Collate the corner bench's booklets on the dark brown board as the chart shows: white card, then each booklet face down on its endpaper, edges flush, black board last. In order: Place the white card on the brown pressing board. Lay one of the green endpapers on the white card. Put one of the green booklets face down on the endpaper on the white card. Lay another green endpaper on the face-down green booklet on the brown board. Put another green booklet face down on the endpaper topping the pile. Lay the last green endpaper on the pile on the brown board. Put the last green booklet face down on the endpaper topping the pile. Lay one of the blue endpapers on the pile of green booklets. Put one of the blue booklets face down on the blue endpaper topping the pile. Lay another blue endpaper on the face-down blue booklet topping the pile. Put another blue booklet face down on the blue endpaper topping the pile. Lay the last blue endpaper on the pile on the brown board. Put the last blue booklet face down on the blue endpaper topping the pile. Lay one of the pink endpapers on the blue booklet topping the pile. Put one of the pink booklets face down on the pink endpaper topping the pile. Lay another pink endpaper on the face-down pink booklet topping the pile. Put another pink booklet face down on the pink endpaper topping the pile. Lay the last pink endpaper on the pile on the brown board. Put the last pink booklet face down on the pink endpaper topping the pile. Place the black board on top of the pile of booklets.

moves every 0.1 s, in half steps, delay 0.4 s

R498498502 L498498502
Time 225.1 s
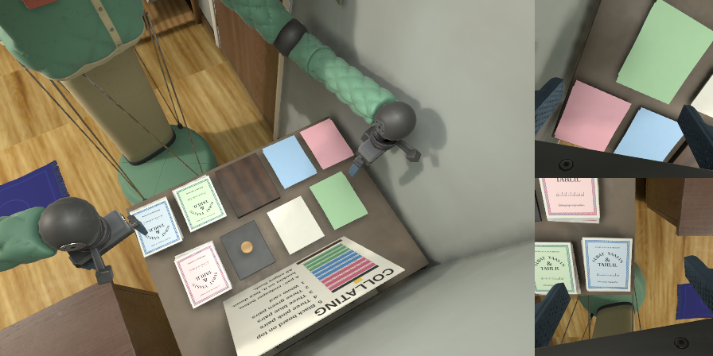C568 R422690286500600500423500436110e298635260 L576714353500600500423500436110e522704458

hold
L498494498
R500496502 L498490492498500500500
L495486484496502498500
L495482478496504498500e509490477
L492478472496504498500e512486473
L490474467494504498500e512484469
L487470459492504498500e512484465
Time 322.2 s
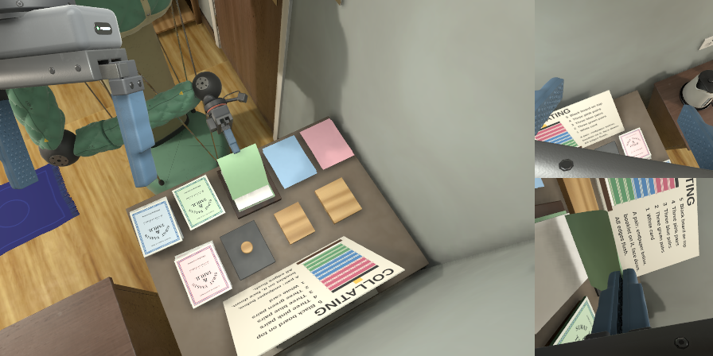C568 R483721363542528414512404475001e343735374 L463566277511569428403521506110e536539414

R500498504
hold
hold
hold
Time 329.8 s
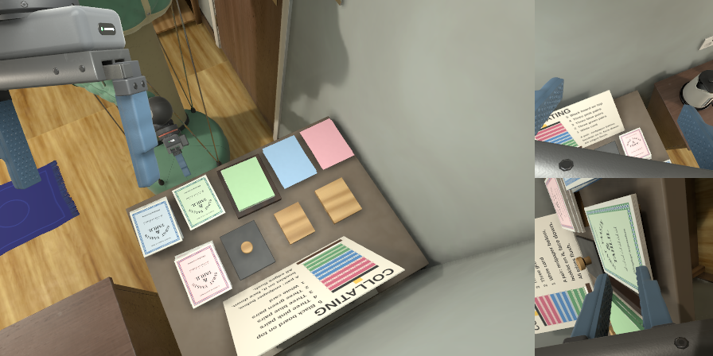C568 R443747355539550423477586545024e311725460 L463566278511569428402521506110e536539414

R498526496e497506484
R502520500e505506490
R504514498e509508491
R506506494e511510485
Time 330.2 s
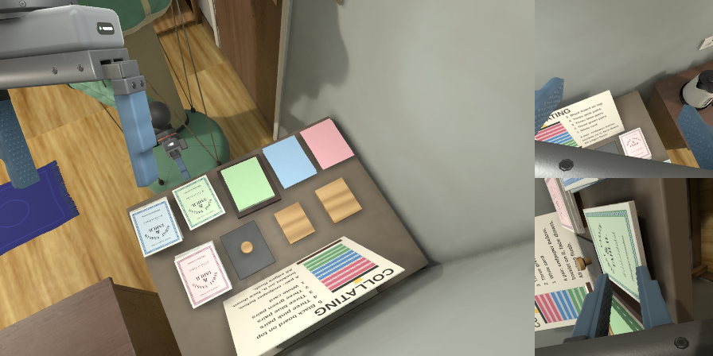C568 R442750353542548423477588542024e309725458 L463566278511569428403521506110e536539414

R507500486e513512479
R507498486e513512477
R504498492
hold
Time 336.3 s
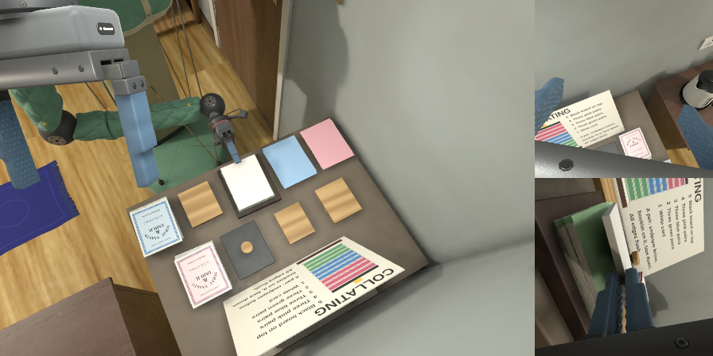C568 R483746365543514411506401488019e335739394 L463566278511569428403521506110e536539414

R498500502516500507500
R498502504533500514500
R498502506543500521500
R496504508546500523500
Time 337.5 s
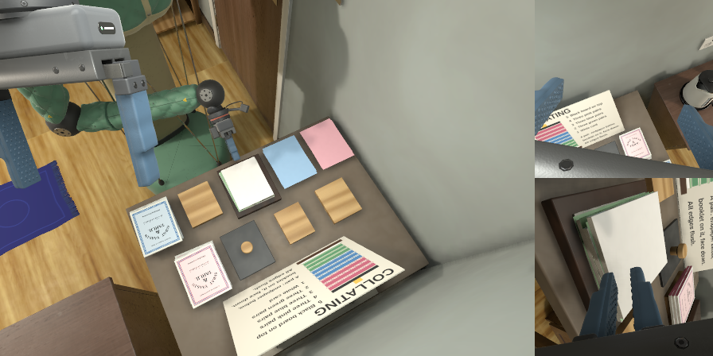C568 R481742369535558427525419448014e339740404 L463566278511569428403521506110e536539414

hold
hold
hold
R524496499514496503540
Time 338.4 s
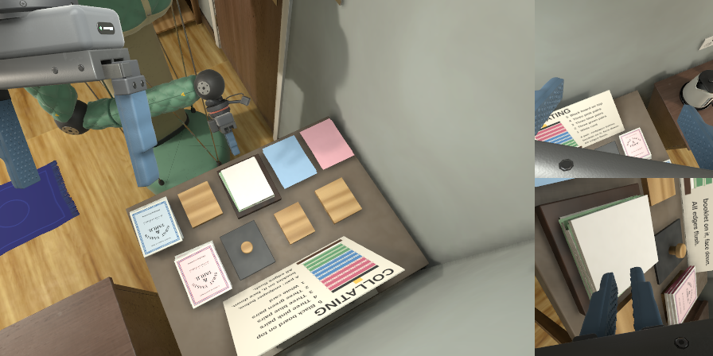C568 R485734368534569436530428437014e350741405 L463565278511569428403521506110e536539414

R574500497549490507525e611480485
R566508498546494505500e589478452
R564518496544496505500e572476425
R562528494544496505500e561474416
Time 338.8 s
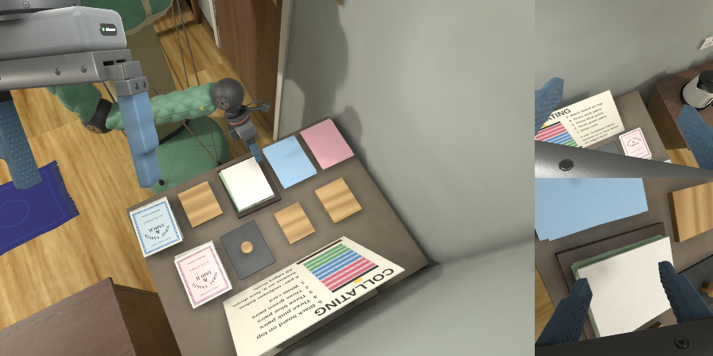C568 R501734367532589467540456420085e374739407 L463566278511569428402521506110e536539414

R560534494542498505500e558474428
R554534495538498504500e550474441
R542528495530500502500e539476450
R532522498522500503500e534480464
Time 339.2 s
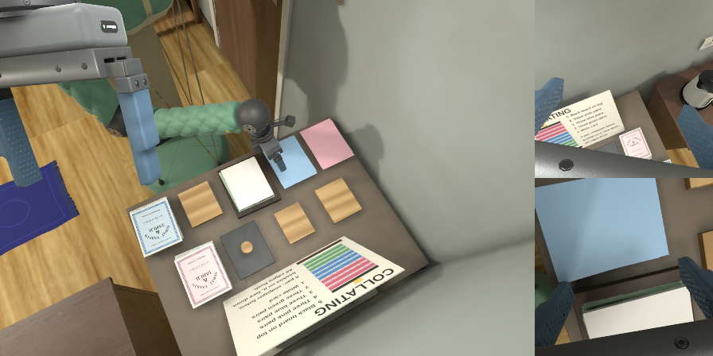C568 R516737366528596500546487412100e389734395 L463566278511569428402521506110e536539414

R514512499512500501500
hold
R498498500
hold
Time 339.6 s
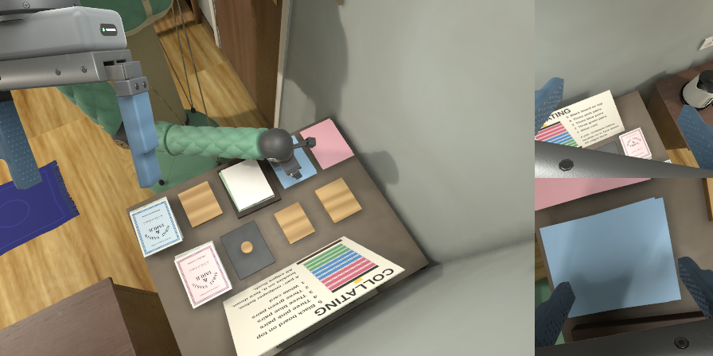C568 R526744365524594524546511412100e397730386 L463566278511569428402521506110e536539414

R498498500
hold
R496498498
hold
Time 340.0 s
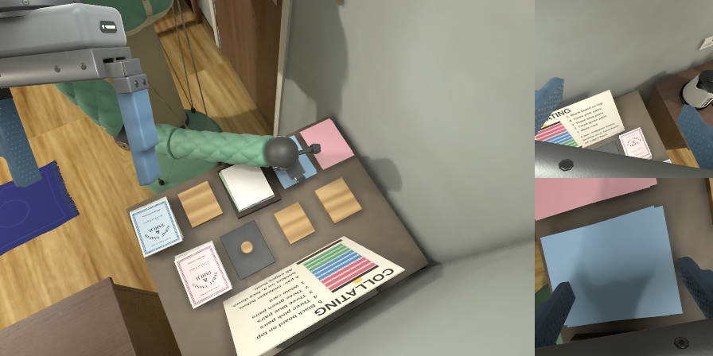C568 R528745365524593528547514413100e398730385 L463565278511569428402521506110e536539414

hold
hold
R502510500
R504524500
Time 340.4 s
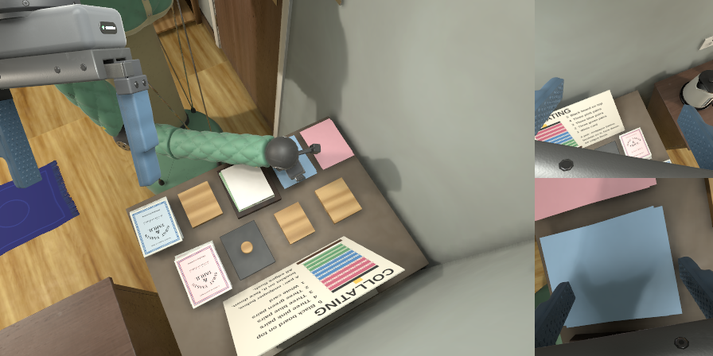C568 R528745365524593528547514413100e398730385 L463566278511569428402521506110e536539414

R504532500
R504534500500502500500
R502532502
R496524504
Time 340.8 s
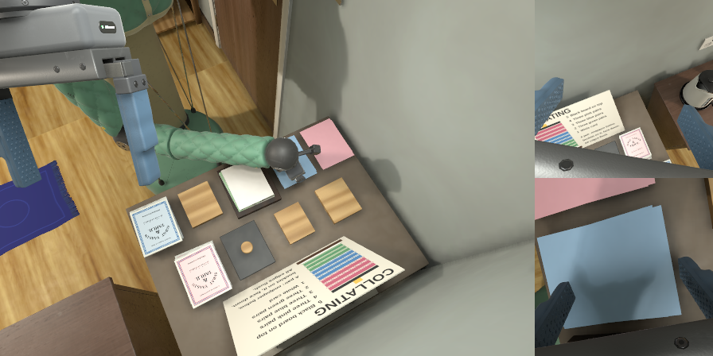C568 R528747365524593528547514413100e398730385 L463566278511569428402521506110e536539414

R494514506
R493502508
R493486510
R493478510
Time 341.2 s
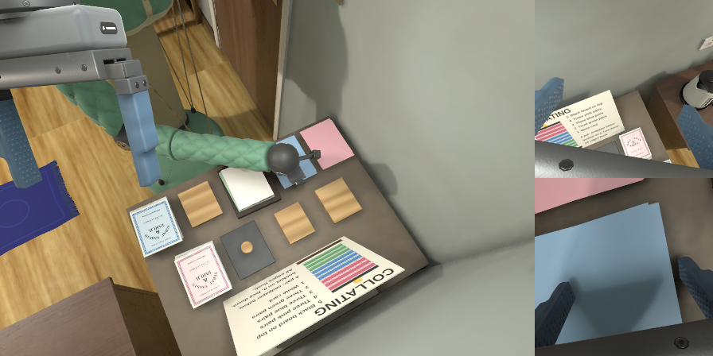C568 R529754365524593528546514412100e397730386 L463566278511569428402521506110e536539414

R491482515
R487490523
R486496527
R487496523
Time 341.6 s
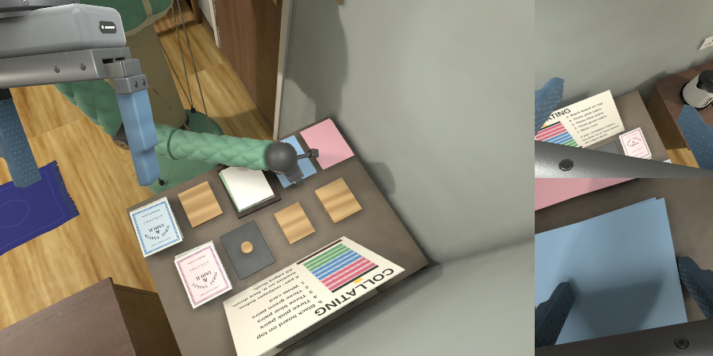C568 R528754366524593527546514412100e396731387 L463566278511569428402521506110e536539414

R493492508
R500486496
R502474494496500500500
R498466502488500499460
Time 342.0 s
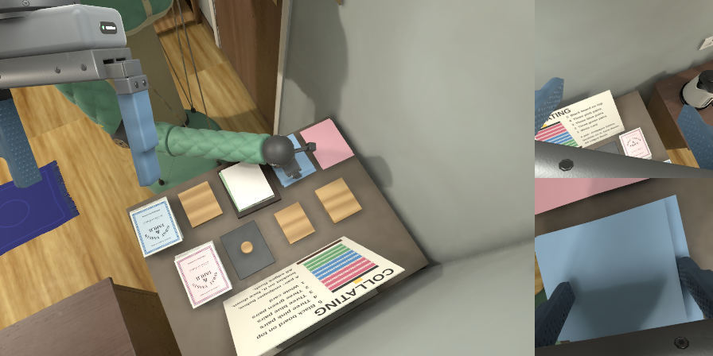C568 R526753371524593527546514412100e394732389 L463566278511569428402521506110e536539414

R487468521474498496460e488504501
R476474540459498492460
R473478550445502491460
R473480550437504490460
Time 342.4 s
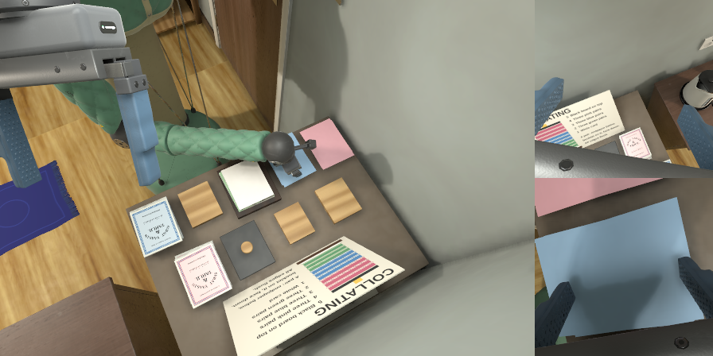C568 R526750371524594525546512412100e394732389 L463566278511569428402521506110e536539414

R473484548433506488500
R473486546431508488500
R477488542431510488500
R480488537437512488500
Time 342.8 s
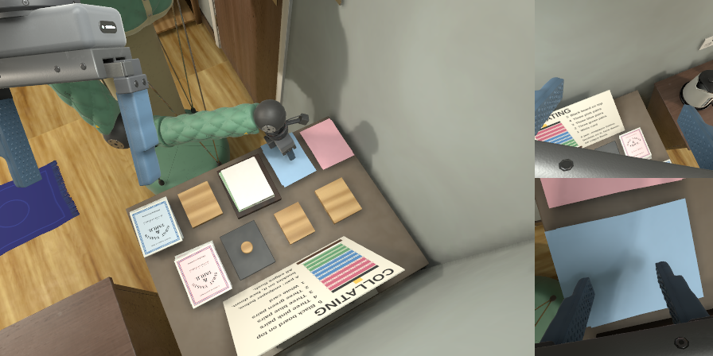C568 R522744379529595495545481413060e387734390 L463565278511569428402521506110e536539414

R482490529449512489500
R484492525461510490500
R491494513480504495500
R496496504492502498500
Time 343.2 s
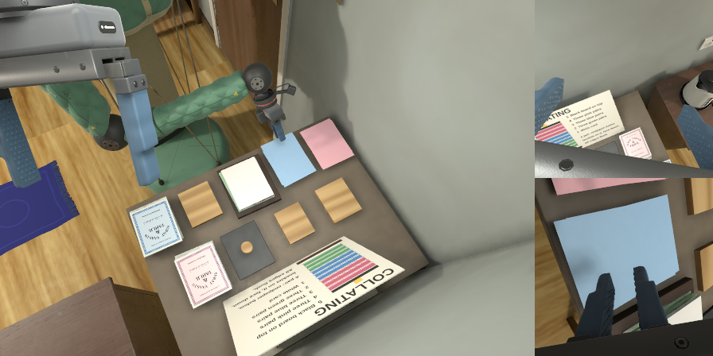C568 R517742388536579450537439430020e380736388 L463566278511569428402521506110e536539414

hold
R498498500
R496502502
R496518506
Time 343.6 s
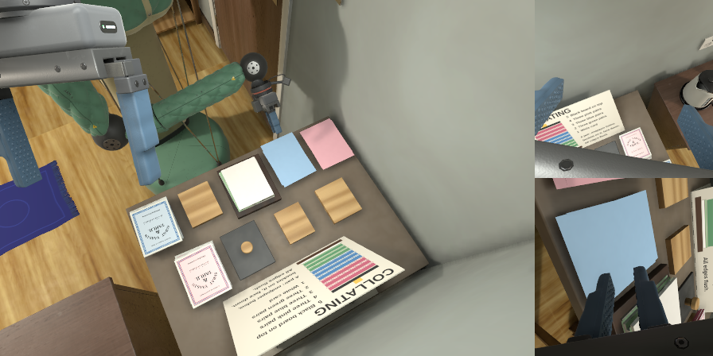C568 R514741392536563431529422445020e379736389 L463565278511569428402521506110e536539414

R495536510
R493548512498502498500
R493552510
R496548504
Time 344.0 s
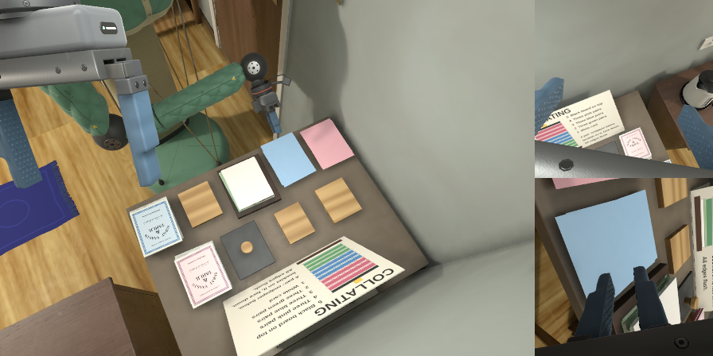C568 R514742392536563431529422445020e379736389 L463566278511569428402521506110e536539414

R502534498
R505518490
R507506484e511496481
R503492488
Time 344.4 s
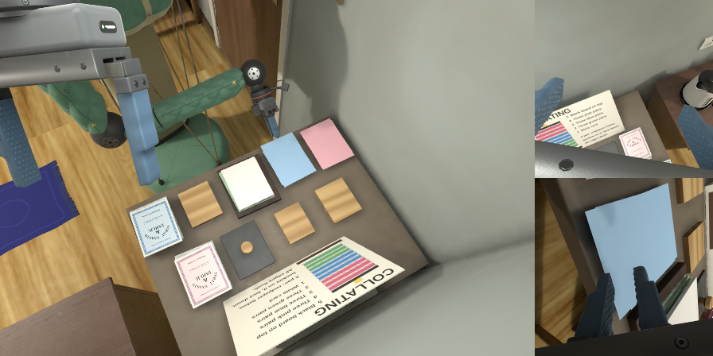C568 R513752394536562430528421445020e376737391 L463565278511569428402521506110e536539414

R500484496
R498480502
R496480502
hold
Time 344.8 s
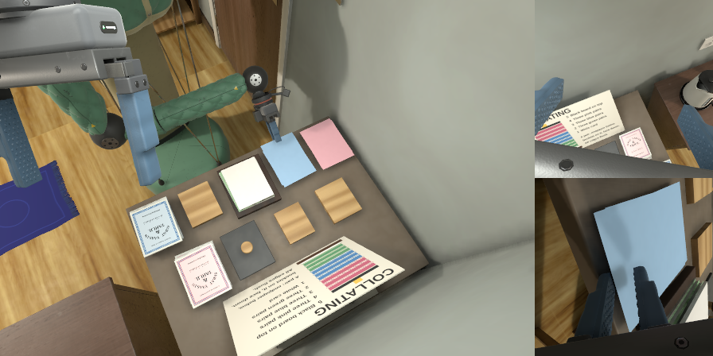C568 R515756391536562430528421445020e377737389 L463566278511569428402521506110e536539414

hold
hold
R498496500500500500480
hold
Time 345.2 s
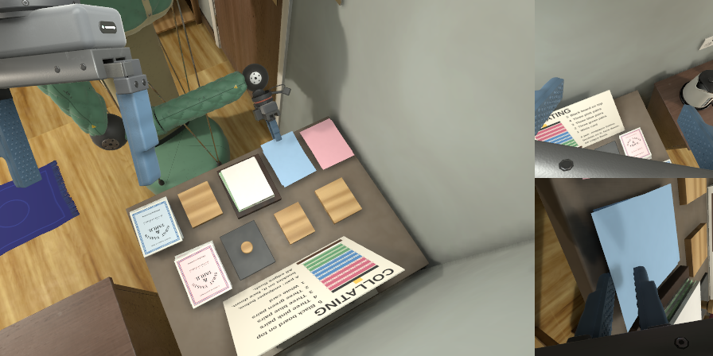C568 R515753391536562430528421445020e377737389 L463566278511569428402521506110e536539414

hold
R498498500
hold
hold
hold
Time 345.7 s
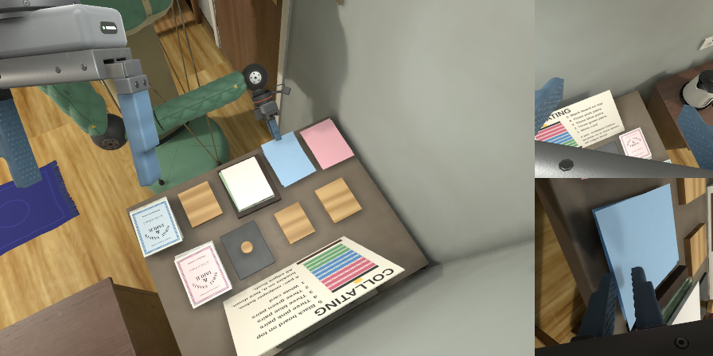C568 R515753391536562430528421445001e377737389 L463566278511569428402521506110e536539414

R502474496488500493500
R503450490473500488500
R505432486465500484500
R507424484463500482500
R507420482463500480500e521484453
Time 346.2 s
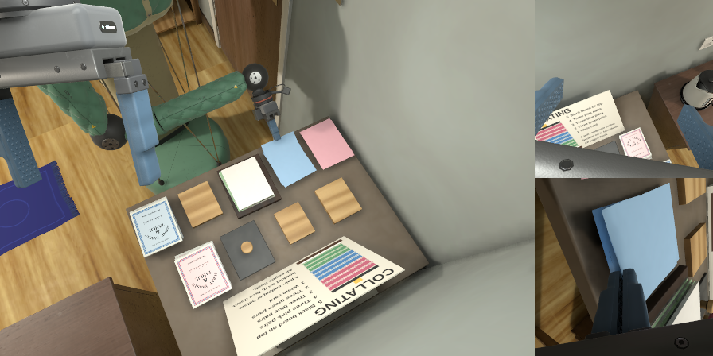C568 R515751391537559428527419447001e377736389 L463566278511569428402521506110e536539414

R507420482463500480500
R507424484469500484500
R503430484475500487500
R478444475486500493500
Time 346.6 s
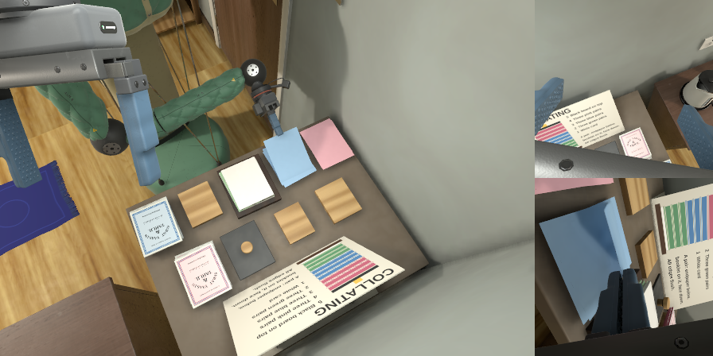C568 R517738388542537417517407467001e379735384 L463566278511569428402521506110e536539414

R448458463e463494454
R419470451498502498500e435494446
R400478442500502500500e414494443
R396490438506502504500e405494450
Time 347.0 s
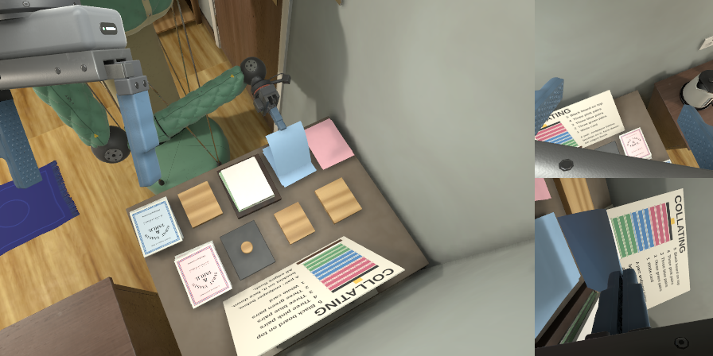C568 R518724384545516412507401486001e382732376 L463566278511569428402521506110e536539414

R400500438512504505500e405492458
R412504445514504507500e414490465
R429506458514502507500e432490474
R458502477510502505500
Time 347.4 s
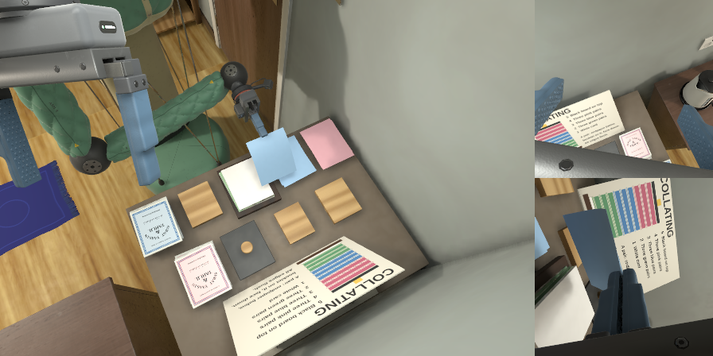C568 R501719374544516412507401486001e369731366 L463566278511569428402521506110e536539414

hold
hold
hold
hold
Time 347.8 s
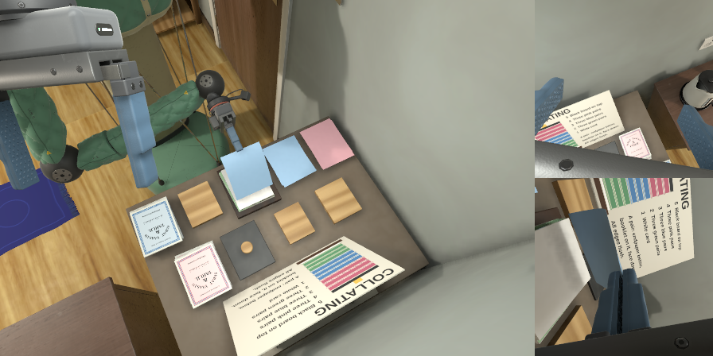C568 R484720363542527413512404476001e351730358 L463566277511569428403521506110e536539414

hold
hold
R500498504
hold
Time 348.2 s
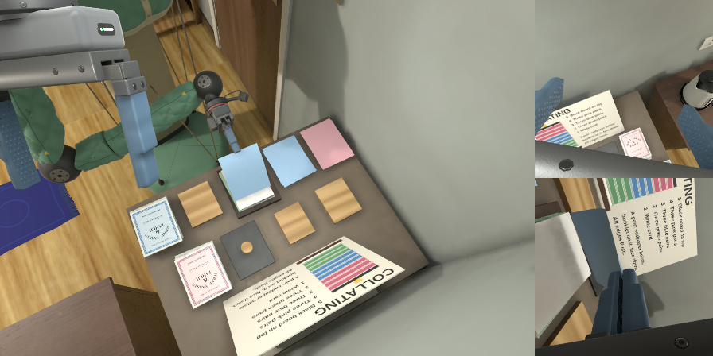C568 R483720362541528413512404475001e349730358 L463566278511569428402521506110e536539414

hold
hold
hold
R500520502508500504500
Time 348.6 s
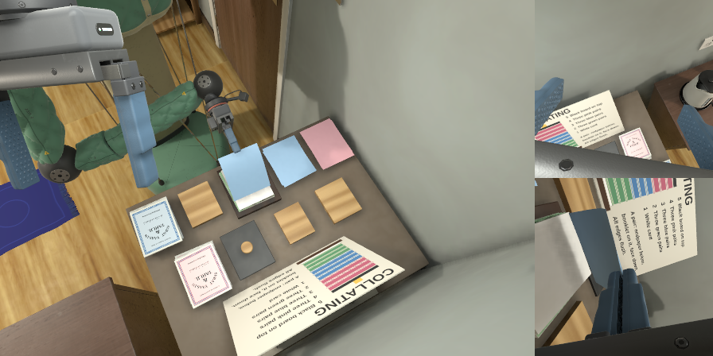C568 R483720362541528413512404475001e349730358 L463566277511569428403521506110e536539414

R500546500516500507500
R500564500525500511500
R500570502529498514500e495504514
R495568512535498518500e499506518
R491566521539500520500e499508524
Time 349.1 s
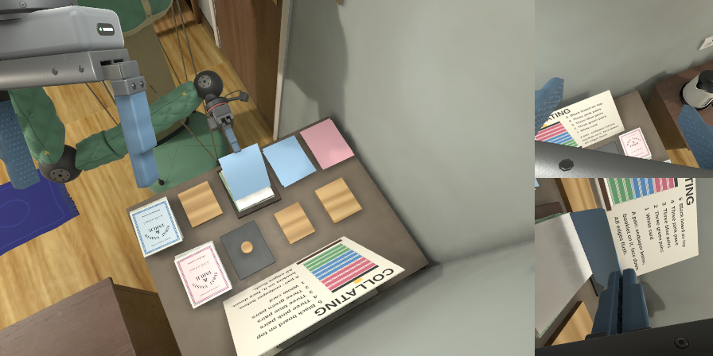C568 R484721362541530414513405473001e349730359 L463566277511569428403521506110e536539414

R491552521535500516500
R495536512527500512500
R497524510519500509500
R498514506512500505500
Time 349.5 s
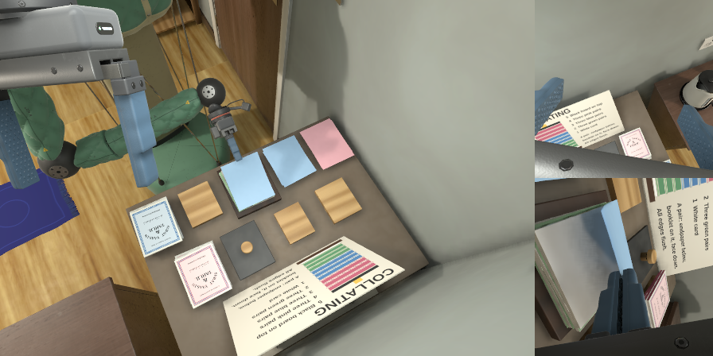C568 R483738363537554424524416451001e347732365 L463566278511569428403521506110e536539414

R498506504
hold
hold
hold
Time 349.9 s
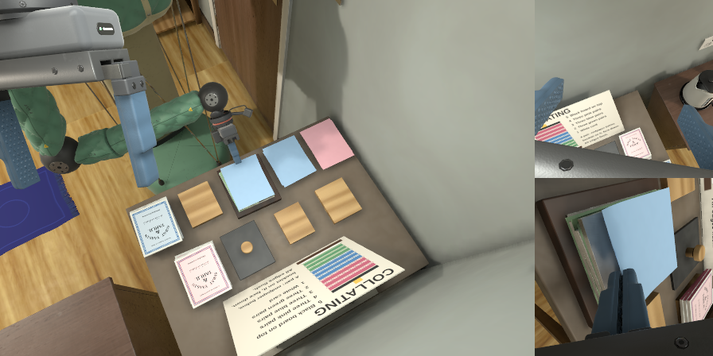C568 R482745365531569434530427438001e346733367 L463566278511569428403521506110e536539414

R500498502500500500514
R500498502500500500513
hold
hold
R498498506
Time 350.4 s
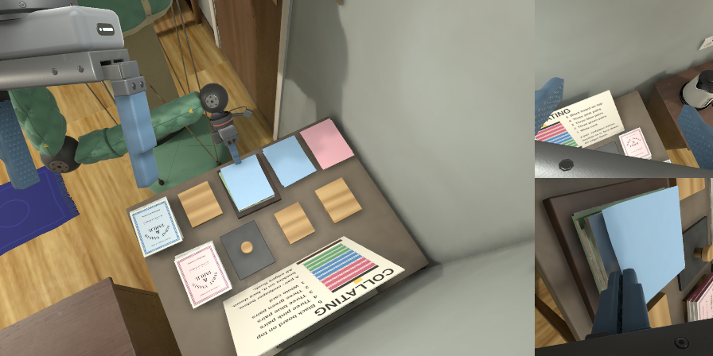C568 R482746366531571436531429436001e346733368 L463566278511569428403521506110e536539414

R495496512
R493496518
R491496519
R493486514498500500500
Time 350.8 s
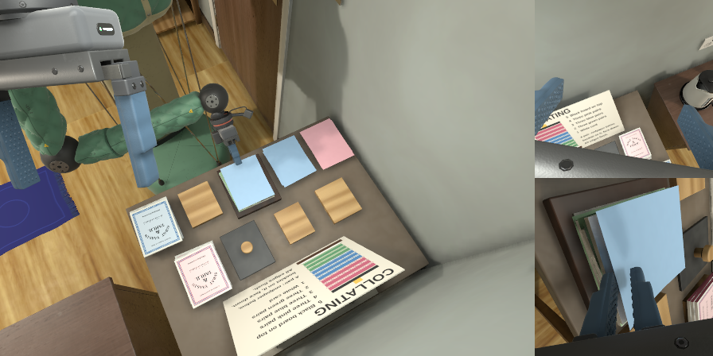C568 R482746366531571436531429436014e346733368 L463566278511569428403521506110e536539414

R496466506494500498500
R500450502490500497500
R502442498488500495500
R502452498490500495500
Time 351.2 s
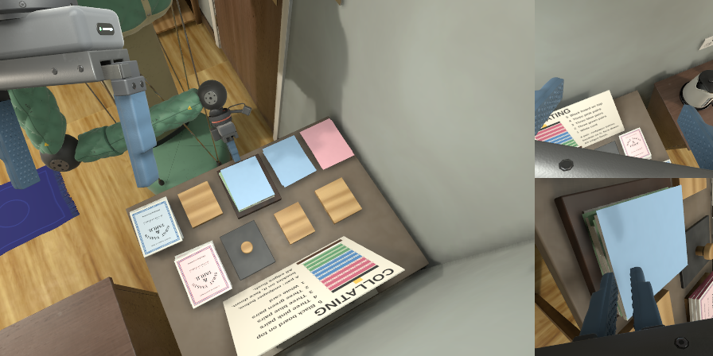C568 R481745369531570436531429437014e346734369 L463566278511569428403521506110e536539414

R500474500
hold
R500498502
hold
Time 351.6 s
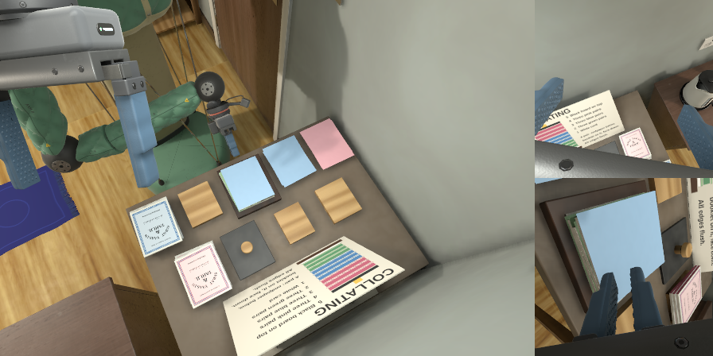C568 R481735368533565431528424442014e348733368 L463566277511569428403521506110e536539414

hold
R483498489507516484510e482502507
R464496474514532465500
R448496465519544453500
R442494462523550443500
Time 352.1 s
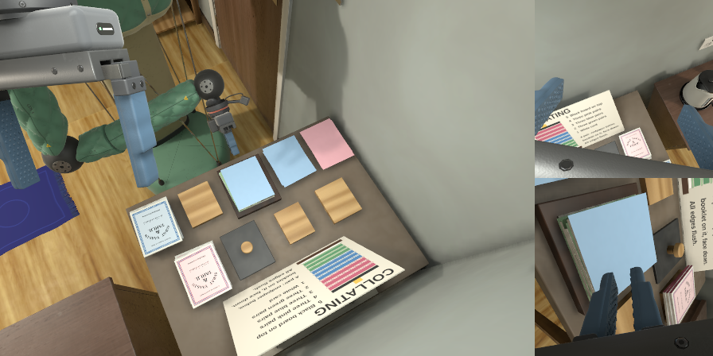C568 R481734368533564431528423442014e348733367 L463566278511569428403521506110e536539414

R435496456524556436500
R431496450526560430500e418504571
R431496450528560428500e422500575
R431496450528560428500e431498582
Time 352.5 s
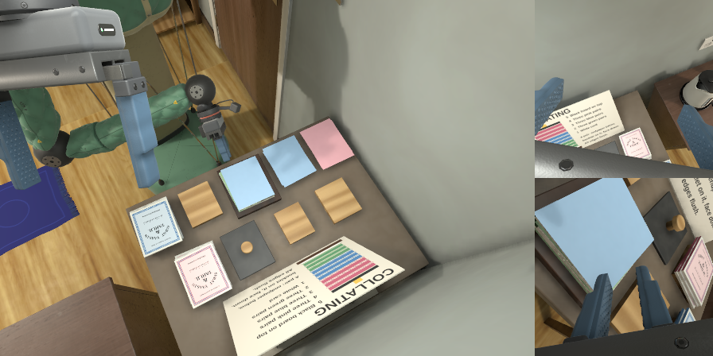C568 R472734361534563430486430430024e335735377 L463566278511569428403521506110e536539414

R431496450528560428500e437496590
R431496452528558430500e448494591
R433498454528556430500e458492597
R431502452528558428500e466490604
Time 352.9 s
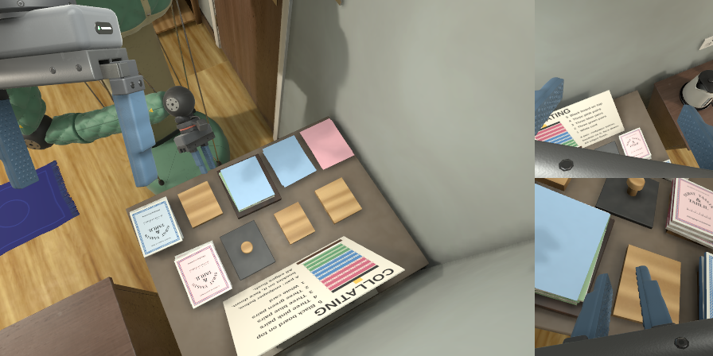C568 R458733350535561428429468438024e317735393 L463566277511569428403521506110e536539414

R429504450529558424500e479488612
R425506447531560420500e491488619
R425510447531560420500e507488618
R429510448529558422500e525490613
